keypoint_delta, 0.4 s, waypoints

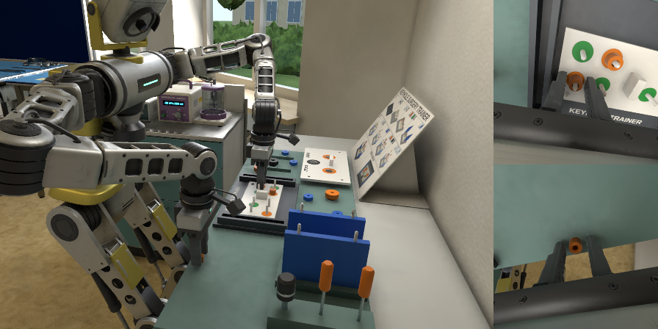R -86 464 624, 0 100 0, -20 0 -98, 30. L 53 450 946, 0 100 0, -20 0 -98, 26. Base. Camera 496, 1 39 92, 100 -2 0

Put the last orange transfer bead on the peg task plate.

R500505500 L500500500
